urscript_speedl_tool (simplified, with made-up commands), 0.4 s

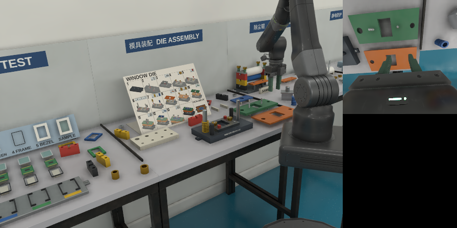R 501 464 1508, -1 100 0, 85 1 53, 47. Base. Camera 600, -2 35 94, 100 7 0

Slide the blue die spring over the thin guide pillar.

speedl(in_tool([0.003, 0.228, 0.037, 0.00, 0.00, 0.00]), a=5)
rq_move(146)
set_base([0.000, 0.000, 0.000])
